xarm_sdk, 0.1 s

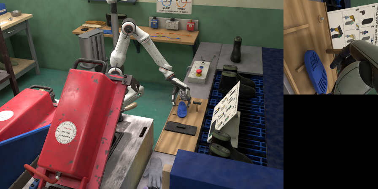R 542 156 785, 31 -58 -75, 85 53 -5, 50, tips 21 18 177, 21 116 178, 9 62 106, -14 57 94, -30 56 85. Base. Camera 1408 -1386 1947, -53 67 -52, 79 61 -3
arm.set_servo_cartesian([542.2, 156.3, 785.5, -176.2, 41.1, 124.3])
arm.set_gripper_position(312)
arm.move_thumb(21.3, 17.7, 176.7)
arm.move_index(21.4, 116.3, 178.2)
arm.move_middle(8.7, 61.7, 105.7)
arm.move_ring(-13.8, 57.3, 94.1)
arm.move_little(-29.9, 55.6, 84.5)
base.move(0.0, 0.0, 0.0)

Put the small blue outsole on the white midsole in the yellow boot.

arm.set_servo_cartesian([547.0, 157.2, 767.3, -173.9, 39.3, 125.8])
arm.set_gripper_position(310)
arm.move_thumb(21.3, 18.7, 176.7)
arm.move_index(21.4, 114.3, 178.2)
arm.move_middle(8.7, 61.7, 104.9)
arm.move_ring(-13.8, 57.3, 93.1)
arm.move_little(-30.2, 55.6, 84.7)
base.move(0.0, 0.1, 0.0)
